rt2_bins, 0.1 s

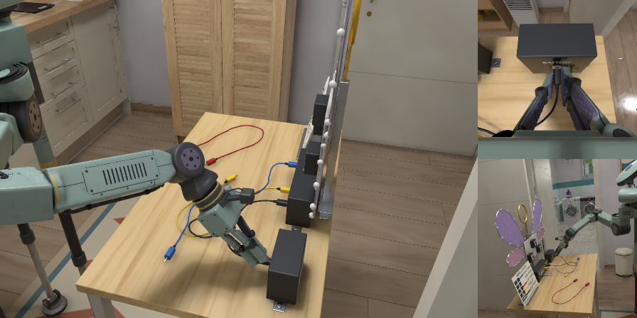R 777 83 62, 62 11 -78, 18 -98 0, 13. Base. Camera 1003 -451 675, -37 74 -55, 89 45 1

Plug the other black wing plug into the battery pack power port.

0 129 128 128 128 127 129 255 128 128 128
